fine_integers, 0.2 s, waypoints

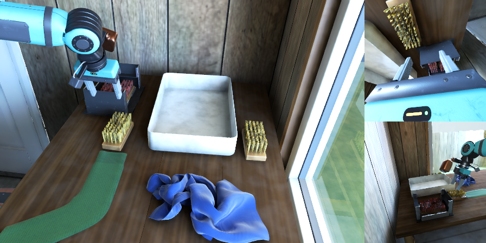R 528 -118 135, 23 24 -94, -71 70 1, 69. Base. Camera 264 -859 587, 48 65 -59, 81 -58 3
52751,-11813,13499,-10886,26056,1952,6920,0,0,0

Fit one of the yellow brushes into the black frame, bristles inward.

49656,-20194,11420,-11354,25880,1965,7320,-25,99,-1
